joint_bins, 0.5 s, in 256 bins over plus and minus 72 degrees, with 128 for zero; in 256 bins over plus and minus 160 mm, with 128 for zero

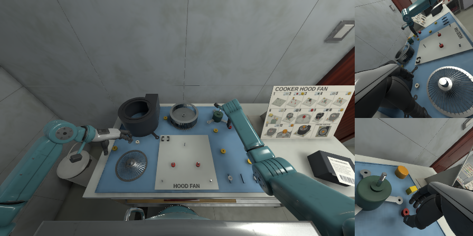R joints 38 12 -18 71 -15 -89 73, 573 -328 842, 0 1 -100, 45 -89 0, 30, tips 15 25 125, 24 70 125, 6 70 125. L joints 6 42 -3 117 64 -76 -29, 398 273 904, 0 0 -100, -62 78 0, 96, tips 15 12 123, 21 -106 124, 4 -106 125. Torso joints 351. Base. Head 0 49. Camera 132 0 1404, 66 0 -75, 0 -100 0

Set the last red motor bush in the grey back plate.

128 127 128 125 127 131 129 60 128 132 128 128 125 128 128 125 128 128 128 128 128 128 128 128 255 128 128 128 128 128 128 128 128 128 128 128 128 128 128 128
